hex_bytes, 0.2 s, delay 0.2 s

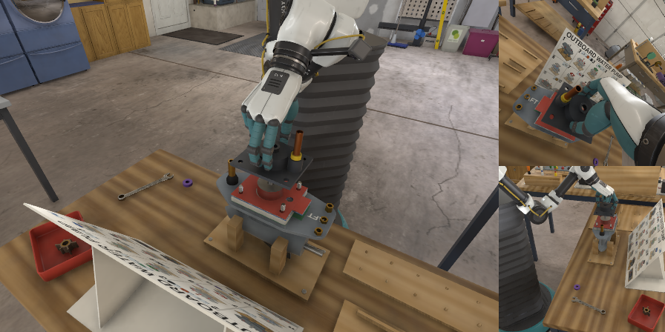R 46 279 406, 0 100 0, -55 0 -84, 54, tips 15 12 125, 24 80 125, 6 81 125, -10 43 55, -22 42 51. Base. Camera 562, 1 61 79, 100 -1 0

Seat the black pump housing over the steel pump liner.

7FE80284B80080080096E800800800800800800800800800800800800800800800800800800
